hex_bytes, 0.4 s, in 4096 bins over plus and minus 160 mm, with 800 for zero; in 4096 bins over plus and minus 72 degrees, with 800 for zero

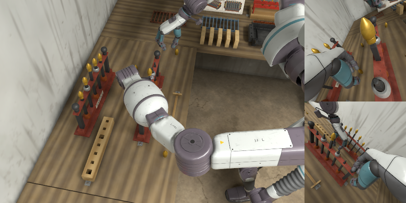R 80 926 1123, 0 100 0, -99 0 -12, 25, tips 21 36 153, 34 81 155, 9 81 154. L -113 1052 922, 2 100 0, 32 -1 -95, 24, tips 21 -36 153, 34 -80 154, 9 -80 155. Camera 1172, 0 77 63, 100 0 0

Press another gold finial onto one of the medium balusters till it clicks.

40A620B1780880199BC9D8008008008008008008008008008125E99EA800800800CC1800800800800800800800800800
